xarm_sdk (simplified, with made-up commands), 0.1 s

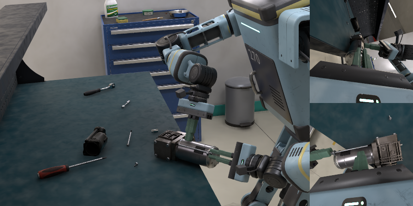R 373 83 86, 32 30 -90, 71 -70 2, 0. L 318 182 66, 70 -71 1, -35 -33 88, 7. Base. Camera 655 1385 697, -13 -93 -34, -99 15 -5
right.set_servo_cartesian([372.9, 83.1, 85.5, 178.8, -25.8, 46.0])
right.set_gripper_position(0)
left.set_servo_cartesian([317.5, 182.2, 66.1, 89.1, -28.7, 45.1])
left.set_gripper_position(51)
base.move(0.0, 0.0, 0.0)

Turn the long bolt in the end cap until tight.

right.set_servo_cartesian([373.4, 83.1, 75.6, 178.9, -25.2, 45.9])
left.set_servo_cartesian([316.6, 181.8, 67.2, 89.8, -55.8, 45.2])
left.set_gripper_position(0)
base.move(0.0, -0.1, 0.0)
